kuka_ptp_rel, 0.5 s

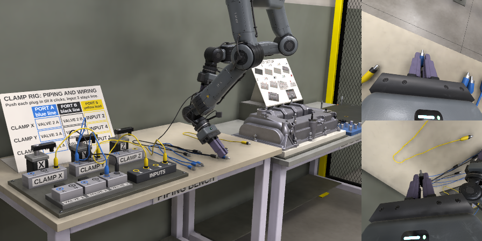R joints -23 18 -31 116 -20 -73 5, 243 -69 194, 15 19 -97, -77 64 0, 12. L joints -19 -1 -13 69 -5 -95 13, 54 163 24, -70 9 -71, 12 99 0, 12. Torso joints 773. Base. Camera -476 1739 537, 40 -89 -22, -91 -42 2

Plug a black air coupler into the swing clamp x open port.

R: GRIP(0.3)
L: PTP_REL {A1 -0.10, A2 -0.15, A3 0.43, A4 0.07, A5 0.07, A6 0.03, A7 -0.02}
L: GRIP(27.4)
